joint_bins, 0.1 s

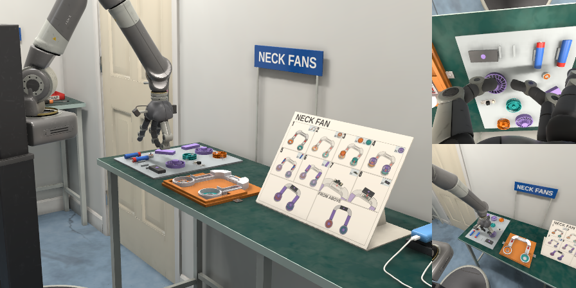R joints 44 21 11 128 -18 36 -104, 399 -231 878, 0 0 -100, 37 93 0, 24, tips 0 -25 158, 30 124 157, 0 23 160, -30 124 157. Torso joints 739. Camera -985 -1645 1378, 75 62 -24, 64 -77 1

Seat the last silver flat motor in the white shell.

116 128 128 128 126 128 144 40 128 128 128 128 128 128 128 128 128 128 128 128 128
